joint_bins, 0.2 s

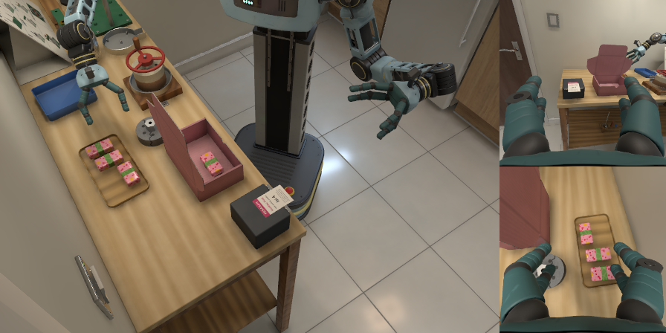R joints 89 80 -98 99 -66 46 -128, 541 -320 157, 46 49 -74, 72 -69 -1, 87, tips 19 -52 131, 19 52 131, -19 52 131, -19 -52 131. L joints -8 14 55 118 -76 93 -143, 390 363 245, 70 -71 -7, -71 -70 6, 112, tips 19 66 131, 19 -66 131, -19 -66 131, -19 66 131. Torso joints 735. Base. Camera 1208 369 1070, -55 -22 -81, -34 94 -2

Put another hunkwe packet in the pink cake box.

121 108 119 96 149 120 102 199 128 128 128 128 128 128 128 128 128 128 128 128 128 128 128 128 128 128 128 255 128 128 128 128 128 128 128 128 128 128 128 128 128 128 128 128
